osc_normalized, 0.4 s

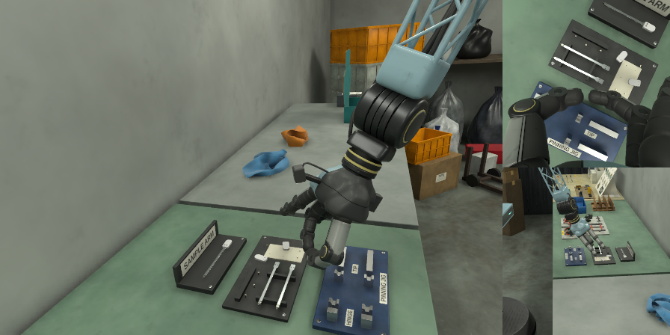R 670 -40 70, 41 23 -88, 53 -84 2, 6, tips 0 -16 158, 30 122 159, 0 13 160, -30 122 159. Camera 494 440 440, 47 -81 -36, -88 -48 -8

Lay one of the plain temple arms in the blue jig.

[0.014, 0.017, -0.004, -0.034, 0.055, 0.144, 0.91, 0.000, 0.000, 0.000, 0.000, 0.000, 0.000, 0.000, 0.000, 0.000, 0.000, 0.000, 0.000]
